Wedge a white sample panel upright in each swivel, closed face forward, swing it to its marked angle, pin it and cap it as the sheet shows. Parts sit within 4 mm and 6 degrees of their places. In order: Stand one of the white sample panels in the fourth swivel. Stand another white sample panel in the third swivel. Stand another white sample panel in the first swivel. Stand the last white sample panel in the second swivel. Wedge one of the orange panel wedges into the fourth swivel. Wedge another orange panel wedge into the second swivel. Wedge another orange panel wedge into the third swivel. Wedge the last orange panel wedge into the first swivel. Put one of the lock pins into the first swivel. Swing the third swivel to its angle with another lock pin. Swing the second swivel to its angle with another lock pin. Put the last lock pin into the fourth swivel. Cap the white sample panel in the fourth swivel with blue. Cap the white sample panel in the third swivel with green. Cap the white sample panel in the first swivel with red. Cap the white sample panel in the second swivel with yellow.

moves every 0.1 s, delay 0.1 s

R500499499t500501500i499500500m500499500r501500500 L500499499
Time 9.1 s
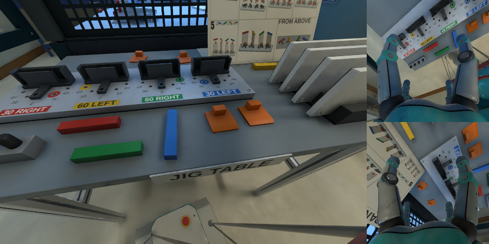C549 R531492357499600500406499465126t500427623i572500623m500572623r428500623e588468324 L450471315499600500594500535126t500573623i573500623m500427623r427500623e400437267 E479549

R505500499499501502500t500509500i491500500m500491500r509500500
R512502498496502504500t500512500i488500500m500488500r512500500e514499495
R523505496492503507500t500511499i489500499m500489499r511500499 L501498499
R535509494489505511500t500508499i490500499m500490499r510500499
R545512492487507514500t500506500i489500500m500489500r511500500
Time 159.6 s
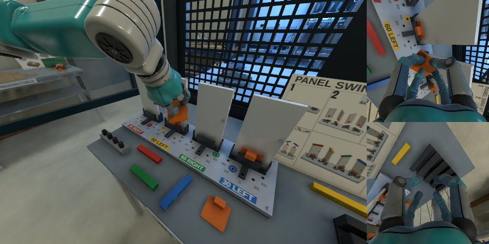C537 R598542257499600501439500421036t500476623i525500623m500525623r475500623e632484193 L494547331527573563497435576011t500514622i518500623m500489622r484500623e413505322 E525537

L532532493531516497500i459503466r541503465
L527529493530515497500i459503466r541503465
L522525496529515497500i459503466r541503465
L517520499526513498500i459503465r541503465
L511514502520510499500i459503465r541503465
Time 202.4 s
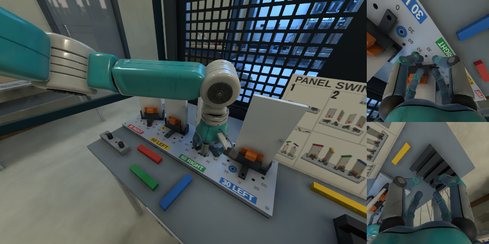C537 R598542257499600501439500421036t500476623i525500623m500525623r475500623e632484193 L510574315505599513440514421027t500520623i520500623m500480623r479500623e436516317 E525537

L445497498497520506500
L445498506497517506500
L447497514498513505500
L448496518499511505500e456478504
L449495521500510504500e457474502
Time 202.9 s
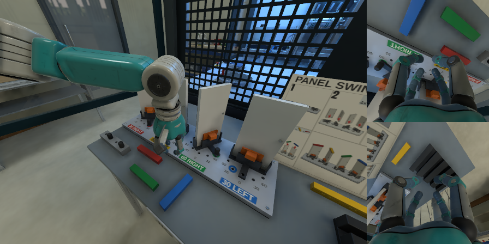C537 R598542257499600501439500421036t500476623i525500623m500525623r475500623e632484193 L481572320498600509418504442027t500520623i520500623m500480623r479500623e411507321 E525537

L449495522501509504500
L449495522501509504500
L449494521501509504500
L449493521501509504500
L449493521502509504500
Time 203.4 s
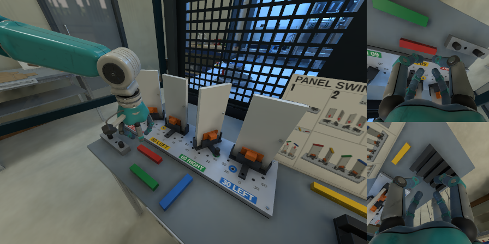C537 R598542257499600501439500421036t500476623i525500623m500525623r475500623e632484193 L453570332493599512409498458027t500520623i520500623m500480623r479500623e389494317 E525537

L449494520502509503500
L448494520503510503500
L449495519503510503500
L454498517503510503500
L466504512503510500500
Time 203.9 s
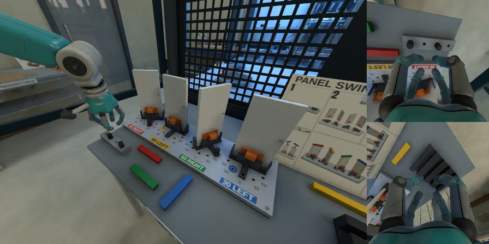C537 R598541257499600501439500421036t500476623i525500623m500525623r475500623e632484193 L427568343490598518403495475027t500520623i520500623m500480623r479500623e374481308 E525537

L478509507502510498500
L490509503501508498500
L497506501
L500503500500502499500
hold
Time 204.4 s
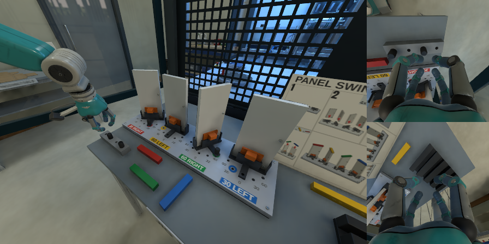C537 R598542257499600501439500421036t500476623i525500623m500525623r475500623e632484193 L421572345495598520401498486027t500520623i520500623m500480623r479500623e370479305 E525537

hold
hold
hold
L501506498500499500500t500502500i502500500m500498500r498500500
L501514498
L500519498t500502500
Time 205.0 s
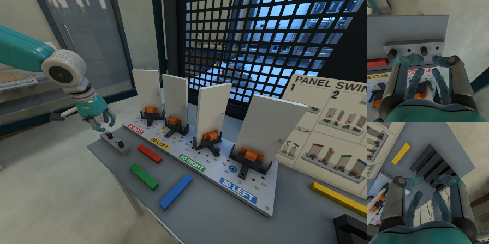C537 R598542257499600501439500421036t500476623i525500623m500525623r475500623e632484193 L421574345495598520401498486029t500521623i521500623m500479623r479500623e371482306 E525537

L500520499
L500519499e506511504
L500516499
L500511500
L500507499
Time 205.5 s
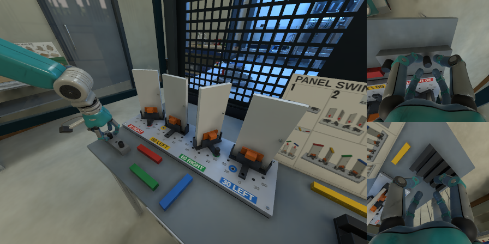C537 R598541257499600501439500421036t500476623i525500623m500525623r475500623e632484193 L421584344495598520401498486032t500523623i522500623m500478623r477500623e373487307 E525537

hold
L500500499
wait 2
Lt500496500i496500500m500505500r504500500
Lt500495500i495500500m500506500
Lt500495500i495500500m500506500r504500500
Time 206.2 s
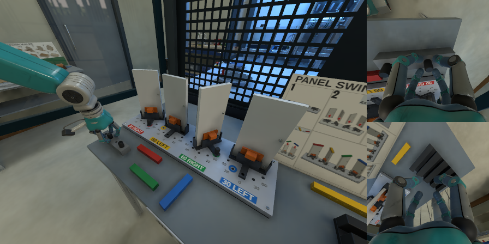C537 R598541257499600501439500421036t500476623i525500623m500525623r475500623e632484193 L421586344495598520401498486026t500520623i520500623m500481624r480500623e374488307 E525537

Lt500495500i495500500m500506499r505500500
Lt500495500i495500500m500506499r505500500
Lt500495500i495500500m500506500r505500500
Lt500495500i495500500m500503500r505500500
Lt500500499m500500499r501500500
Lt500487493i483500490m500518489r517500490
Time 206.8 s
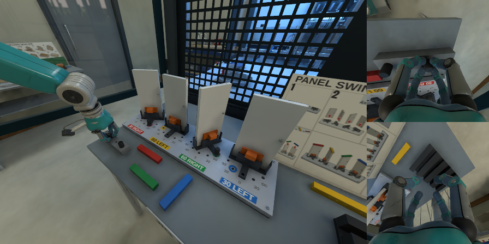C537 R598541257499600501439500421036t500476623i525500623m500525623r475500623e632484193 L421586344495598520401498486014t500514624i514500624m500486624r485500624e374488307 E525537

Lt500476483i468500475m500533474r532500475
L500498500t500469475i461500461m500540461r540500462
L500492500t500471476i462500463m500539463r538500464
L500485500t500471477r538500465
L500480500500499501500
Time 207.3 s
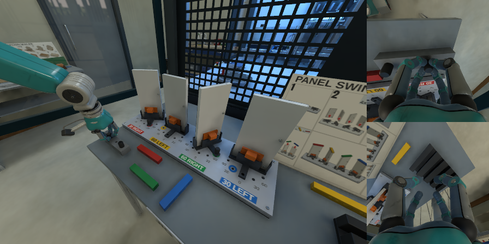C537 R598541257499600501439500421036t500476623i525500623m500525623r475500623e632484193 L421584344495598520401498486010t500512622i511500622m500488622r487500622e373486307 E525537

L503478501499499501500
L516481502498499501500
L532485503498500501500
L545491504497500500500
L551495505497501498500
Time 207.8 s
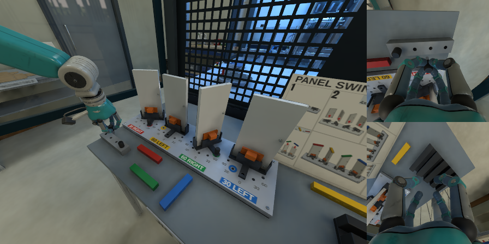C537 R598541257499600501439500421036t500476623i525500623m500525623r475500623e632484193 L431575345493598518401496485010t500512622i511500622m500488622r487500622e379487312 E525537

L553497504
L553497503499500498500
L554496503499500498500
L553496503499501498500
L551497502500501498500
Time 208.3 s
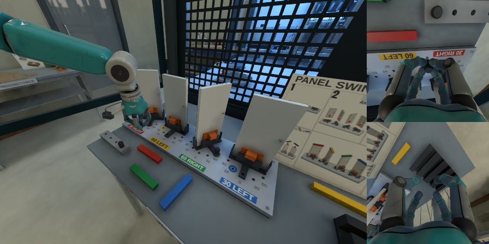C537 R598541257499600501439500421036t500476623i525500623m500525623r475500623e632484193 L460574347497599514401499486010t500512622i511500622m500488622r487500622e399496321 E525537

L546499501e538508510
L534502501
L522505500500500500500
L510506499500499501500
L503504500500499501500
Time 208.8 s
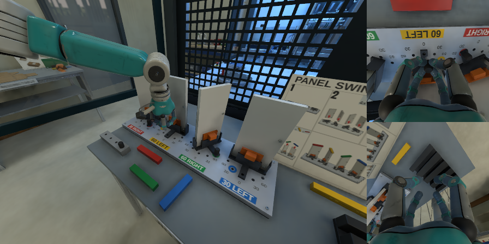C537 R598542257499600501439500421036t500476623i525500623m500525623r475500623e632484193 L479576348498599514401500486010t500512622i511500622m500488622r487500622e413500324 E525537

L500502500
hold
hold
hold
hold
L499502499498500500500
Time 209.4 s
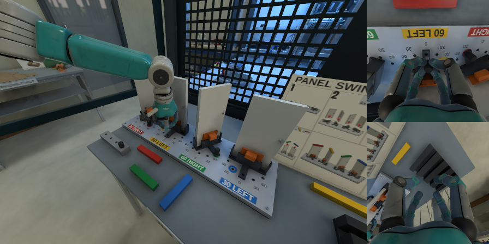C537 R598542257499600501439500421036t500476623i525500623m500525623r475500623e632484193 L479577348497599514401499485010t500512622i511500622m500488622r487500622e414501324 E525537

L499506499497500499500
L500508499
L500507499
L499506499
L499504499
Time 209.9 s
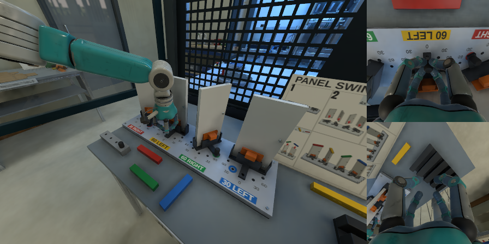C537 R598542257499600501439500421036t500476623i525500623m500525623r475500623e632484193 L479581348498599511401499485010t500512622i511500622m500488622r487500622e415503323 E525537

L499502500500502500500
L498500500500504500500
L497499501500506500500
L495498503500509500500
L493498505500512500500
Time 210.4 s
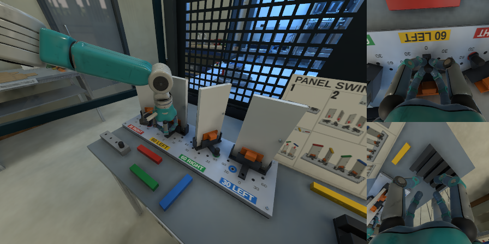C537 R598542257499600501439500421036t500476623i525500623m500525623r475500623e632484193 L478582349499599511400499493010t500512622i511500622m500488622r487500622e414503323 E525537

L493498505500514500500
L494499505500515500500
L494499506500515500500
L494498507500515500500
L495498507500515500500t500472478i462499462r537499465
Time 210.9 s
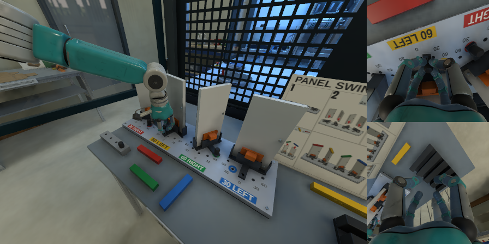C537 R598542257499600501439500421036t500476623i525500623m500525623r475500623e632484193 L475582352502599511402499519010t500512622i511500622m500488622r487500622e411501324 E525537

L496498507501516500500i462499462r537499465
L496498507501516500500i462499463r537499466
L496498508500515500500
L497499508500515500500
L497499508500515500500
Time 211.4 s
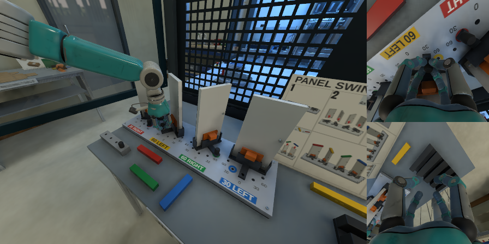C537 R598542257499600501439500421036t500476623i525500623m500525623r475500623e632484193 L473582356504599510411499547010t500512622i511500622m500488622r487500622e410499324 E525537

L498499508500516500500
L498498508501516499500
L499498508501515499500i462499463r537499466
L499499507500514500500i462499463r537499466
L500499506500512500500i462499463r537499466
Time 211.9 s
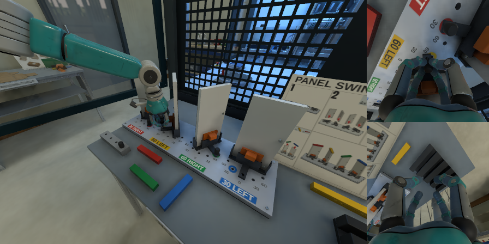C537 R598542257499600501439500421036t500476623i525500623m500525623r475500623e632484193 L472582361508599509429499570010t500512622i511500622m500488622r487500622e411498324 E525537

L500498505500510500500i462499463r537499466
L500498504501507500500i462499462r537499466
L500499502500504500500i462499462r537499466
L500499501500502500500i462499462r537499466
Li462499462r537499466
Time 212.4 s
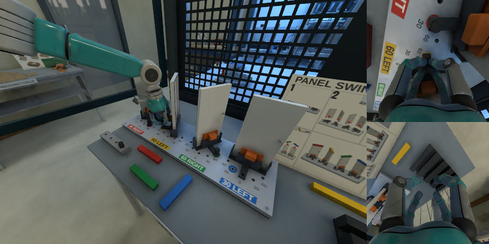C537 R598542257499600501439500421036t500476623i525500623m500525623r475500623e632484193 L472582363508599507439500579010t500512622i511500622m500488622r487500622e412498325 E525537

Li462499462r537499466
Li462499462r537499466
Li462499462r537499466
Li462499462r537499466
Li462499462r537499466
Li462499462r537498466
Li462499462r537498466
Li462499462r537498466
L499501500i462499462r537498466e501498501
L499504500i462499462r537498466
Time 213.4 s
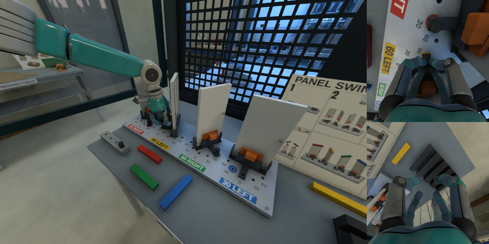C537 R598542257499600501439500421036t500476623i525500623m500525623r475500623e632484193 L472582363508599507440499580010t500512622i511500622m500488622r487500622e412498325 E525537

L500506500i462498462r537498466
L500507500i462498462r537498466
L499506500i462498462m499539464r537498466
L499504500i462498462m499539464r537498466
L500502501i462498462m499539464r537498466
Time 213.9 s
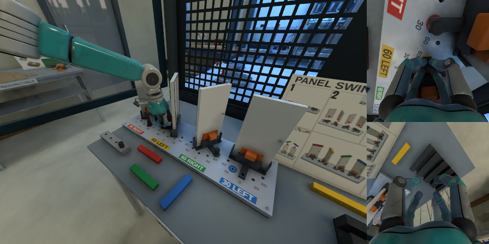C537 R598542257499600501439500421036t500476623i525500623m500525623r475500623e632484193 L472586363508599507439499580010t500512622i511500622m500488622r487500622e413499324 E525537

Li462498462m499539464r537498466
Lt500472479i462498462r537498466
Li462498462m499539464r537498466
Li462498462m499539464r537498466
Li462498462m499539464r537498466
L500499500i462498462m499539464r537498466 B500500500
Li462498461r537498466
Li462498461r537498466
Li462498461r537498466
Li462498462m499539464r537498466
Li462498462m499539464r537498466
Li462498462m499539464r537498466
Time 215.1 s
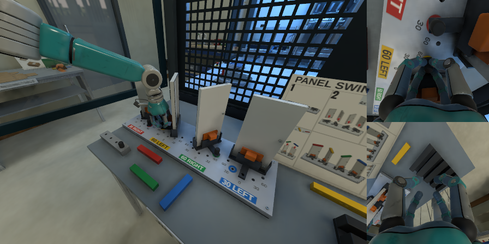C537 R598542257499600501439500421036t500476623i525500623m500525623r475500623e632484193 L472586363508599507439499580010t500512622i511500622m500488622r487500622e413500324 E525537

Li462498461r537498466
Lt500473480i463499464m499538466r536498468
Lt500486492i479499486m499521487r520499488
Lt500501500i499500500m500501500r501500500
Lt500502500i501500500m500499500r499500500
Lt500502500i502500500m500498500r498500500
Lt500503499i503500499m500497499r497500499
Lt500505500i506500500m500494500r495500500
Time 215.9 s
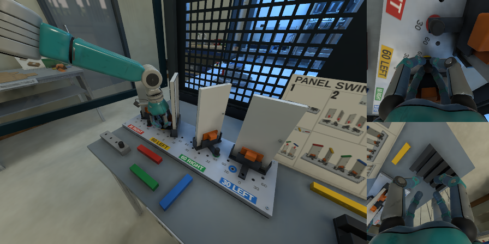C537 R598542257499600501439500421036t500476623i525500623m500525623r475500623e632484193 L472586363508599507439499580017t500515622i515500623m500485623r484500622e413500324 E525537

Li507500500m500494500
Lt500503501i505500501
Li502500500m500498500
hold
L499495499t500501500
L499489499500501500500
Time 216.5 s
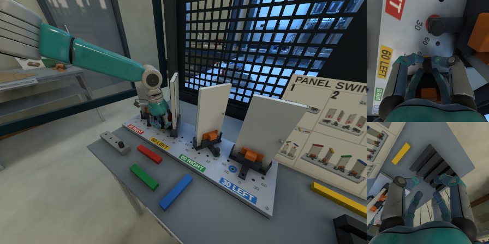C537 R598542257499600501439500421036t500476623i525500623m500525623r475500623e632484193 L472586363508599507439499580027t500520623i520500623m500479623r480500623e413499324 E525537

L498481498500502499500
L495476495500504498500
L486477488500507497500
L474482477498511497500
L465487470497513497500
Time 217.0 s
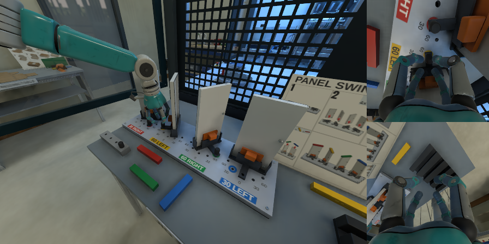C537 R598542257499600501439500421036t500476623i525500623m500525623r475500623e632484193 L468576359512599506446501584028t500521623i520500623m500479623r480500623e401493323 E525537

L461490468497514498500
L460491468497515498500
L461491468498514498500
L463492469499513498500
L465493471499512498500e472480481
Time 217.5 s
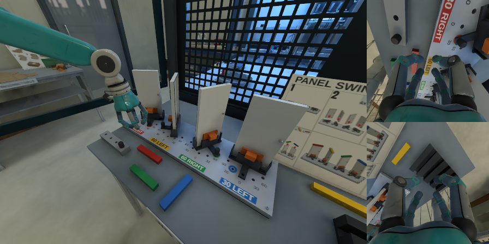C537 R598542257499600501439500421036t500476623i525500623m500525623r475500623e632484193 L448571342516599498470507595028t500521623i520500623m500479623r480500623e380483313 E525537

L472497476499510498500e478481484
L481501484501508498500
L490504491501506498500
L496505496501504498500
L499503499
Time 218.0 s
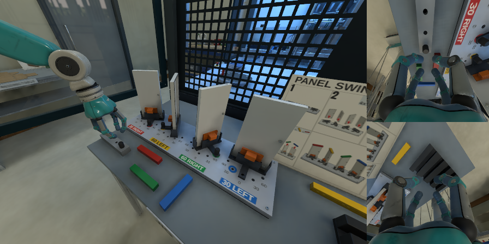C537 R598542257499600501439500421036t500476623i525500623m500525623r475500623e632484193 L437572333520598496486507599028t500521623i521500623m500479623r480500623e373478308 E525537

hold
hold
hold
hold
L500507499t500502500i502500500m500498500r497500500
L500515499
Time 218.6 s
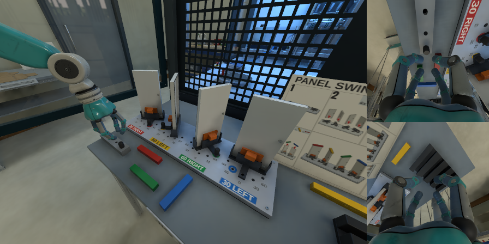C537 R598542257499600501439500421036t500476623i525500623m500525623r475500623e632484193 L437573333520598496487507599028t500521623i521500623m500479623r480500623e373478308 E525537

L500519498
L500519499
L500519499
L500517500
L500512500
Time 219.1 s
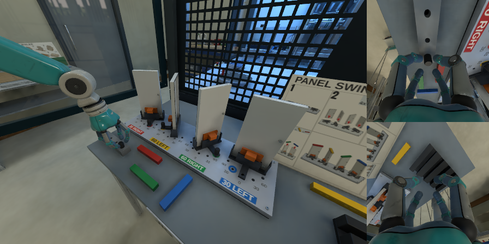C537 R598542257499600501439500421036t500476623i525500623m500525623r475500623e632484193 L437584333520598496487507599032t500523623i522500623m500477623r477500623e376486309 E525537

L500507499
L499503499
hold
Li501500501
Li502500501
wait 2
Lt500495500i497500501m500504500r504500500
hold
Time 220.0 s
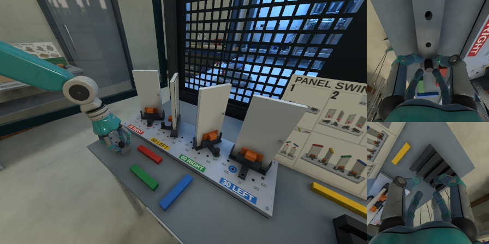C537 R598542257499600501439500421036t500476623i525500623m500525623r475500623e632484193 L437587333520598496487507599032t500523623i521500622m500478623r477500623e376488309 E525537

Lt500495500i497500501m500504500r504500500
Lt500495500i496500500m500504500r504500500
Lt500495500i496500500m500504500r504500500
L500499500t500495500i496500500m500505500r504500500
Lt500501500i496500500m500505500r504500500
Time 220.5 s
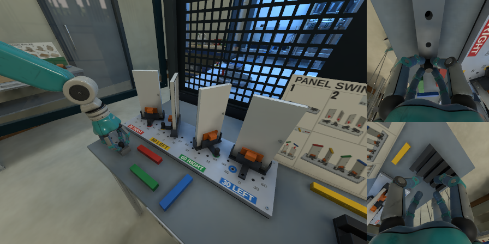C537 R598542257499600501439500421036t500476623i525500623m500525623r475500623e632484193 L437587333520598496487507599018t500515623i515500623m500484623r483500623e376488309 E525537

Lt500501499i496500500m500505500r504500500
Li501500500m500501500r503500500
Lt500486493i484500490m500517490r517500490
Lt500475485i469500476m500531476r531500476
Lt500470477i461500463m500538463r538500463
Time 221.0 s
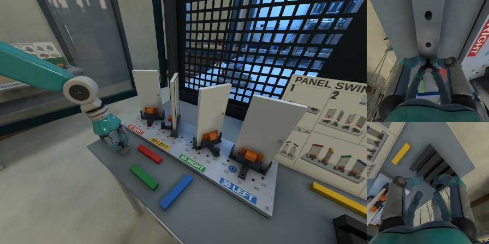C537 R598542257499600501439500421036t500476623i525500623m500525623r475500623e632484193 L437587333520598496487507599012t500513622i513500622m500488623r487500622e376488309 E525537

L500495499i462500465r537500466
L501489499
L501483499t500472478m500537465
L501479499500499500500
L507478497498494502500
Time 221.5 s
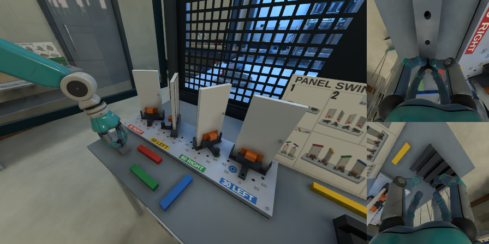C537 R598542257499600501439500421036t500476623i525500623m500525623r475500623e632484193 L437582333520598496486506599010t500512622i512500622m500488622r488500622e375484309 E525537

L518479495494487505500
L532484492493483506500
L543491489493483505500
L549496486494484503500
L550498485495485502500
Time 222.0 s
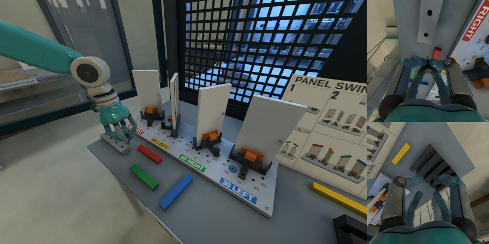C537 R598542257499600501439500421036t500476623i525500623m500525623r475500623e632484193 L452574328514599491461514591010t500512622i512500622m500488622r488500622e385489316 E525537

L550499485496485502500
L550499484497485502500
L551499483498484502500e542518513
L550499483498484502500
L550498483499484503500
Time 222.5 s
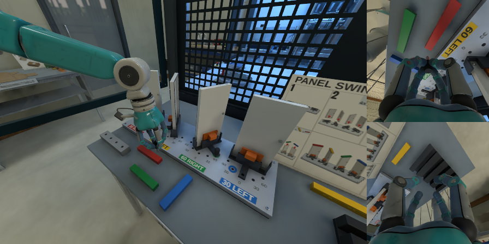C537 R598542257499600501439500421036t500476623i525500623m500525623r475500623e632484193 L479574320513598489437517575010t500512622i512500622m500488622r488500622e406499323 E525537

L550497483500483503500
L550497483501482502500
L549497484502481502500
L550496484503479502500
L550496484503478501500t500471477i463499466r536499467
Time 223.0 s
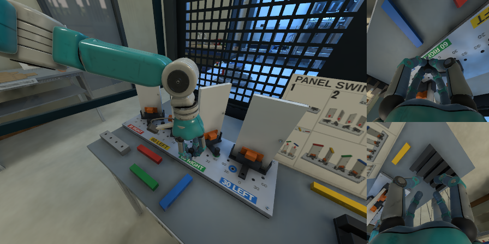C537 R598541257499600501439500421036t500476623i525500623m500525623r475500623e632484193 L507573311512599495415513550010t500512622i512500622m500488622r488500622e433507323 E525537

L550496485504477501500
L550496487505476501500
L548498488505475500500
L544501490506475500500i463499466r536499467
L533505493506478502500i463499466r536499467
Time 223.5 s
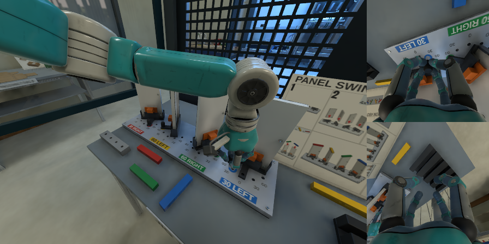C537 R598541257499600501439500421036t500476623i525500623m500525623r475500623e632484193 L533573305510599507401509509010t500512622i512500622m500488622r488500622e460510313 E525537

L518507497504483503500i463499466r536499467
L506508499502489502500i463499466r536499468
L500506499501494501500i463499466r536499468
L499503499501497501500i463499466r536498468
Li463498466r536498468
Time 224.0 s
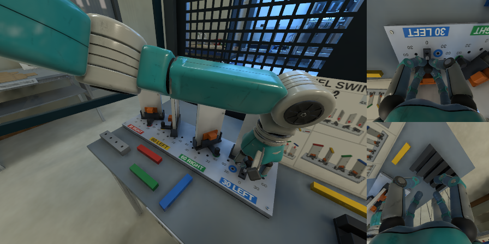C537 R598541257499600501439500421036t500476623i525500623m500525623r475500623e632484193 L540577304504599514401506486010t500512622i512500622m500488622r488500622e468512307 E525537

L500498500500500500500i463498466r536498468
Li463498466r536498468
Li463498466r536498468
Li463498466r536498468
Li463498466r536498468
Li463498466r536498468
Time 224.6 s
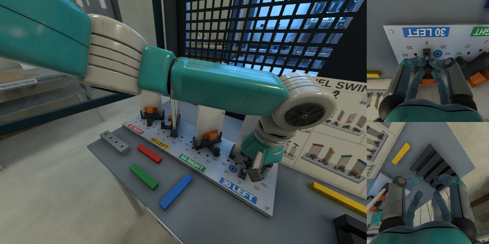C537 R598541257499600501439500421036t500476623i525500623m500525623r475500623e632484193 L540577304503599515401505486010t500512622i512500622m500488622r488500622e468512307 E525537

Li463498466r536498468
L499501499499500500500i463498466r536498468
L499506499i463498466r536498468
L500508499499500500500i463498466r536498468
L500508499499500500500i463498466r536498468
L500506499t500471476i463498466r536498468
